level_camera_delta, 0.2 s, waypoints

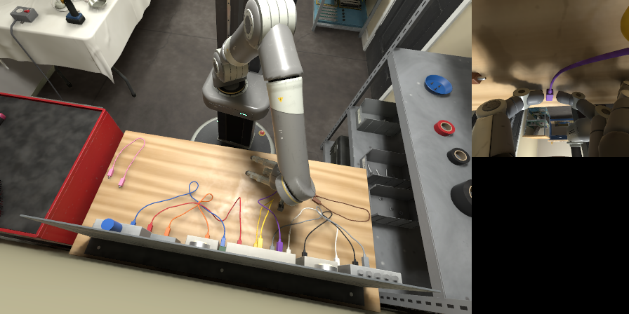R 204 806 339, 11 88 47, -95 -4 30, 20, tips 0 -23 157, 30 125 157, 0 20 160, -30 125 157. Base. Camera 1666, 3 89 46, 100 -3 0

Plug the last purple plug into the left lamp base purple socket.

R500504500500500500500t500499500i500500500m500501500r500500500 B500500500
